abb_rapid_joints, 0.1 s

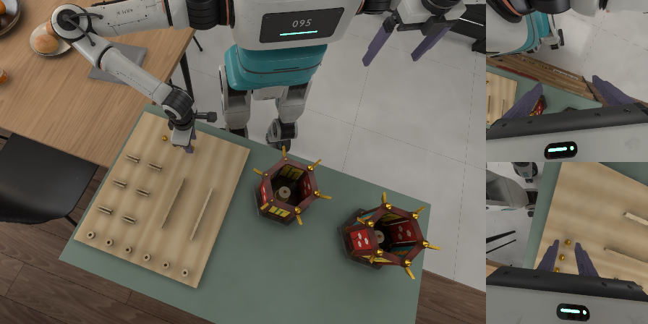R joints 100 87 -120 137 -105 76 -21, 279 -332 873, 0 1 -100, 95 -30 0, 41. L joints 125 61 -73 129 136 -112 81, 241 236 1183, 0 0 -100, 0 100 0, 128. Torso joints 390. Base. Camera 674 -260 1772, -32 10 -94, 16 99 5
T_ROB_R: MoveAbsJ [99.7,86.8,-120.2,136.9,-104.7,75.6,-20.7], vmax, fine, tool0;
T_ROB_R: g_MoveTo 40.7;
T_ROB_L: MoveAbsJ [125.1,60.9,-73.4,129.4,136.3,-112.1,80.7], vmax, fine, tool0;
T_ROB_L: g_MoveTo 128.0;
Set_torso [389.9];
Set_base [0.0,0.0,0.0];

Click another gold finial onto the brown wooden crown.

T_ROB_R: MoveAbsJ [97.7,85.4,-121.3,136.1,-107.3,73.5,-19.4], vmax, fine, tool0;
T_ROB_R: g_MoveTo 32.7;
